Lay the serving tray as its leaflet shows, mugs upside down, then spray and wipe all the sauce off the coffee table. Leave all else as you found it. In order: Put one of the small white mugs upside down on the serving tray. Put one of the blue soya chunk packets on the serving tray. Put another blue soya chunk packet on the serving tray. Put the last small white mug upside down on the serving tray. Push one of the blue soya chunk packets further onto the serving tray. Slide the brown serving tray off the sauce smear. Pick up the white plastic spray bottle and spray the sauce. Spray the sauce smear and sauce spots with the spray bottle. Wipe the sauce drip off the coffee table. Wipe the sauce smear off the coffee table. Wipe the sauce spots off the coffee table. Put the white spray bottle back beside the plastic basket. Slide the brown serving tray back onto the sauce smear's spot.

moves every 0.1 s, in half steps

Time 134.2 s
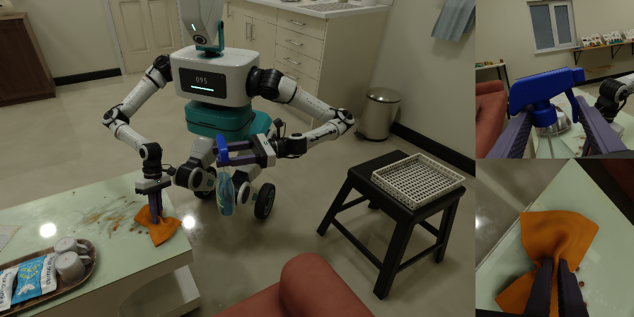C536 R420700432500592461448467422009e372636512 L480624427402500478478500598061e599633495

R440514589510500506500
R422514564509500508500
R405512541508500509500
R391512529508500509500
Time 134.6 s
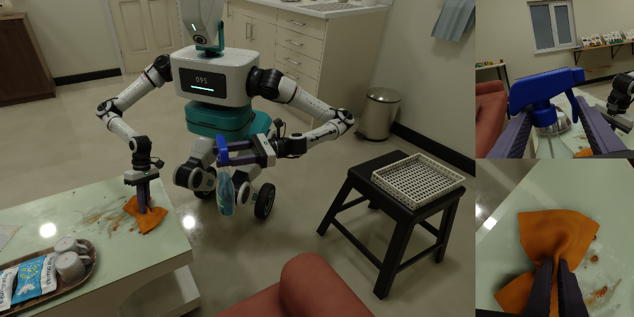C536 R404700443495593463449466421009e361634525 L480624427402500478478500598061e599633495

R385512527506500511500
R383512527506502511500
R383512527506502511500
R383512527506500511500
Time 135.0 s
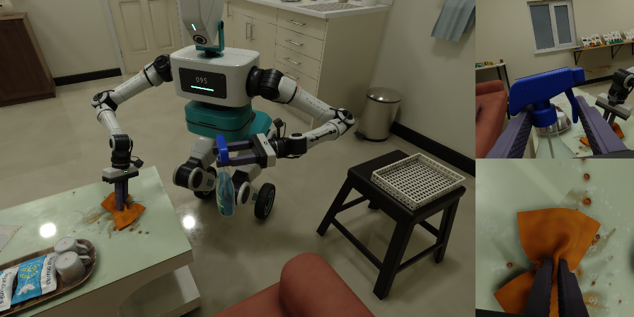C536 R380700448488593466451464420009e354628536 L480624427402500478478500598061e599633495

R383512527506500511500
R385512527506500511500
R388512527506500511500
R398512525506500511500
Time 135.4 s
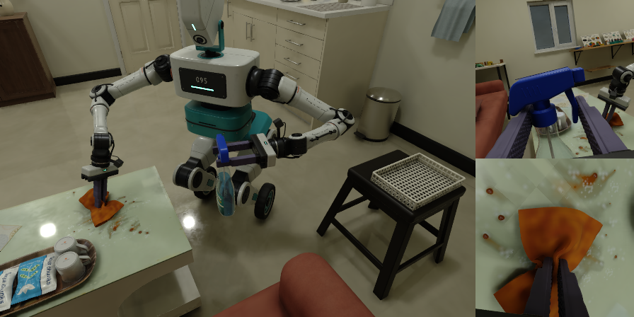C536 R356700453481593468454463419009e349623544 L481624427402500478478500598061e599633495

R414510525505500510500
R443510537506502505500
R475510550506500502500
R510510552
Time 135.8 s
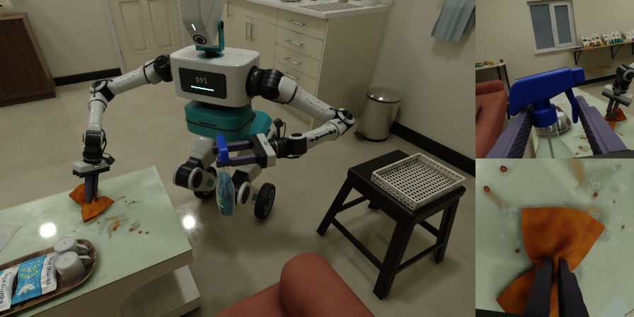C536 R347700460478593469455463419009e348620551 L480624427402500478478500598061e599633495

R539512543504500498500
R568512520505500494500
R589512499502500491500
R604512488501500490500
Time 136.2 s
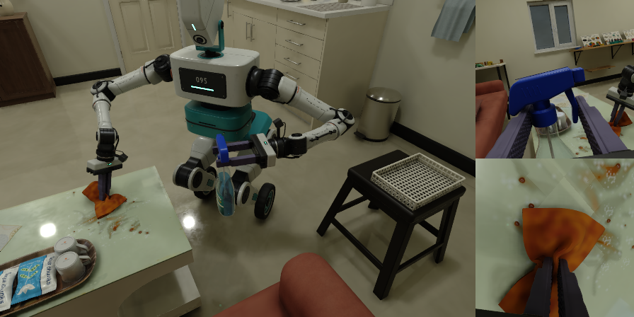C536 R362700462481593469454464419009e348621552 L480624427402500478478500598061e599633495

R612512485499500489500
R617510483501498487500
R615510484501498487500e521528449
R610510485501498487500e522526450
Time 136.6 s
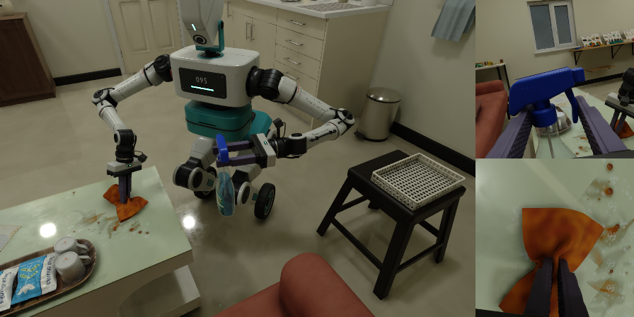C536 R385700457488594468451466420009e352627542 L480624427402500478478500598061e599633495

R601510488499498489500e525528453
R589510496501500490500
R574510507502500491500
R547512531
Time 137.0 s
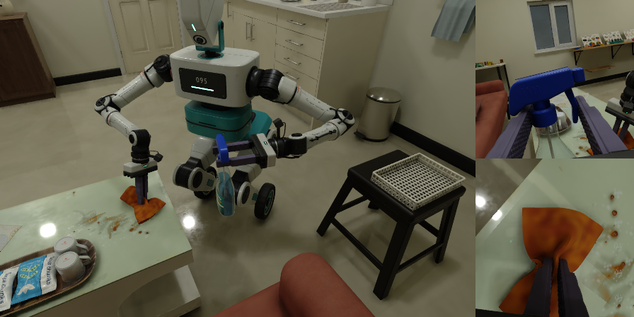C536 R402700456493594466450467420009e356632534 L480624427402500478478500598061e599633495

R517512550505498497500
R476512545506500500500
R440512532507500504500
R415512524507500507500
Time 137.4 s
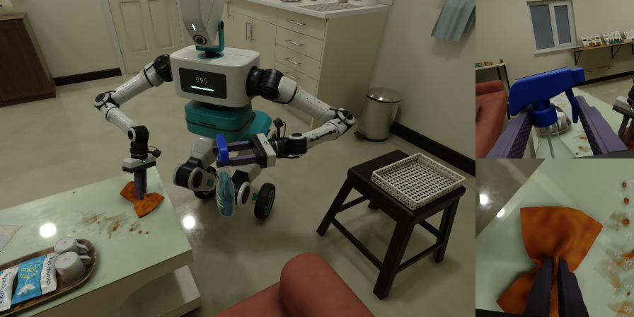C536 R395700463492594468451468419009e353630541 L481624427402500478478500598061e599633495

R401512524508502509500
R391512526506502511500
R385512527506502511500
R384512528506500511500
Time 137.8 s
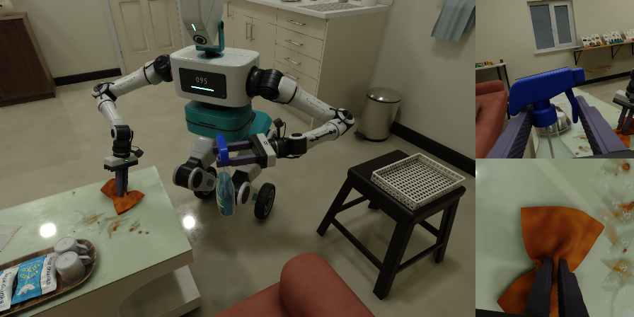C536 R373700468484594470453466419009e349623552 L481624427402500478478500598061e599633495

R383512527506500511500
R383510527506500511500
R384510528508500509500
R386510530508500509500
